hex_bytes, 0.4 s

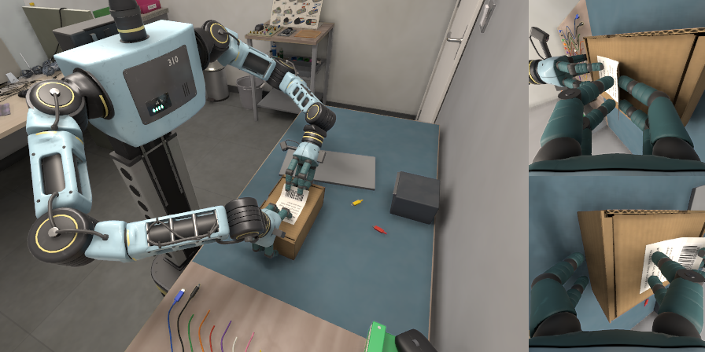R -4 609 450, 27 84 47, 40 -54 74, 86, tips 19 -50 131, 19 52 131, -19 53 131, -19 -50 131. L 57 564 561, -37 61 -70, 35 79 51, 3, tips 19 8 131, 19 -11 131, -19 -9 132, -19 10 130. Base. Camera 1467, -4 67 74, 100 6 0

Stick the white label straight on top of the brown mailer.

7FC7FB8008008008005D38008008008007E37F98007DE8038008008008067DE84149883B799A6F7FF8D47EB8007D78078007AF7FA8008DD7F4800800800
